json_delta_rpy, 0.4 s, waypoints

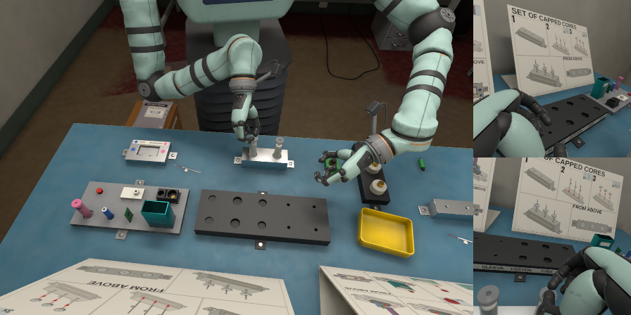R 391 -2 100, 34 37 -87, 76 -65 2, 0, tips 15 32 90, 15 48 91, 6 37 62. L 497 120 107, -42 -71 -56, -86 50 0, 16, tips 14 -19 90, 14 -59 92, 5 -36 62. Camera 818 -95 618, -59 7 -81, 12 99 -1

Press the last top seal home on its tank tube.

{"right": {"position": {"x": 0.4, "y": -0.2, "z": -10.5}, "rotation": {"roll": 0.0, "pitch": 0.1, "yaw": 0.0}, "thumb": {"thumb_x": -0.5, "thumb_y": -0.5, "thumb_z": 0.6}, "index": {"index_x": -0.2, "index_y": -0.3, "index_z": 0.3}, "middle": {"middle_x": 0.0, "middle_y": 0.1, "middle_z": -0.3}}, "left": {"position": {"x": 0.0, "y": -0.4, "z": -0.2}, "thumb": {"thumb_x": 0.1, "thumb_y": 0.4, "thumb_z": 0.0}, "index": {"index_x": 0.0, "index_y": 0.0, "index_z": -0.1}, "middle": {"middle_x": 0.0, "middle_y": 0.0, "middle_z": 0.1}}}
